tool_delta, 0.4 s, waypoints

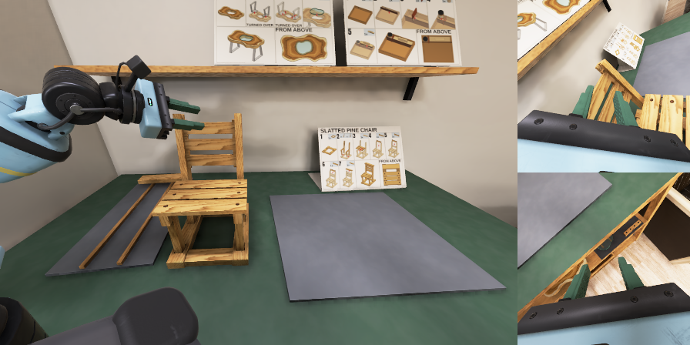R 375 284 -4, 25 82 51, 89 1 -46, 52. L -157 67 450, 69 26 67, 30 75 -60, 37. Base. Head 43 26. Camera 434, 0 44 90, 100 0 0

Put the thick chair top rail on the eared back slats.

L384444439506482447500 E499500
